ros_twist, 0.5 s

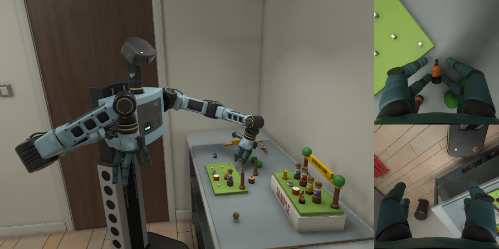R 280 -370 270, 0 0 -100, 0 100 0, 112, tips 19 -66 131, 19 66 131, -19 66 131, -19 -66 131. L 476 266 54, -29 4 -96, 15 99 -1, 33, tips 19 25 131, 19 -25 131, -19 -16 130, -19 16 130. Base. Camera 762 -957 652, -41 86 -30, 91 42 -5

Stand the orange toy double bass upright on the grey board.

right_twist: {linear: {x: 0.000, y: 0.000, z: 0.000}, angular: {x: 0.00, y: 0.00, z: 0.00}}
right_gripper: {position: 0.112}
right_thumb: {thumb_x: 0.000, thumb_y: 0.000, thumb_z: 0.000}
right_index: {index_x: 0.000, index_y: 0.000, index_z: 0.000}
right_middle: {middle_x: 0.000, middle_y: 0.000, middle_z: 0.000}
right_ring: {ring_x: 0.000, ring_y: 0.000, ring_z: 0.000}
left_twist: {linear: {x: -0.015, y: 0.040, z: 0.010}, angular: {x: -0.18, y: 0.50, z: 1.48}}
left_gripper: {position: 0.034}
left_thumb: {thumb_x: 0.000, thumb_y: 0.000, thumb_z: 0.000}
left_index: {index_x: 0.000, index_y: 0.000, index_z: 0.000}
left_middle: {middle_x: 0.000, middle_y: 0.000, middle_z: 0.000}
left_ring: {ring_x: 0.000, ring_y: 0.000, ring_z: 0.000}
cmd_vel: {linear: {x: 0.000, y: 0.000}, angular: {z: 0.000}}
